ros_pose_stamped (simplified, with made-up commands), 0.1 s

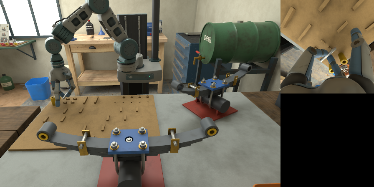R 390 -360 57, 0 0 -100, -1 -100 0, 3, tips 0 -11 156, 100 0 155, 0 11 157, -98 0 156. Base. Camera 1216 36 487, -89 1 -46, 2 100 -2
pose: {position: {x: 0.3897, y: -0.3601, z: 0.0571}, orientation: {x: 1.000, y: -0.003, z: 0.001, w: 0.000}}
gripper: {position: 0.0035}
thumb: {thumb_x: 0.0000, thumb_y: -0.0113, thumb_z: 0.1558}
index: {index_x: 0.1000, index_y: 0.0000, index_z: 0.1550}
middle: {middle_x: 0.0000, middle_y: 0.0112, middle_z: 0.1568}
ring: {ring_x: -0.0981, ring_y: 0.0000, ring_z: 0.1557}
base: {forward: 0.0000, left: 0.0000, turn_left: 0.000}

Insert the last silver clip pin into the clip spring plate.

pose: {position: {x: 0.4007, y: -0.3314, z: 0.0740}, orientation: {x: 1.000, y: 0.005, z: 0.001, w: 0.000}}
gripper: {position: 0.0000}
thumb: {thumb_x: 0.0000, thumb_y: 0.0049, thumb_z: 0.1467}
index: {index_x: 0.1002, index_y: 0.0000, index_z: 0.1549}
middle: {middle_x: 0.0000, middle_y: -0.0167, middle_z: 0.1369}
ring: {ring_x: -0.0980, ring_y: 0.0000, ring_z: 0.1558}
